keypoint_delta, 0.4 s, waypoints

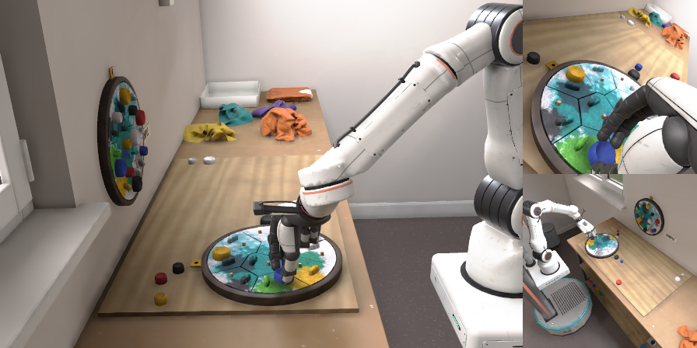R 22 608 975, -11 99 1, -18 -3 98, 29, tips 22 40 176, 34 89 178, 9 91 177, -14 61 80, -32 59 72. Base. Camera 679, -2 37 93, 100 4 0

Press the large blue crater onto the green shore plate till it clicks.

R501517501497499516503500486t503530491i498485495m499484494r500500500l501500501 B500500500
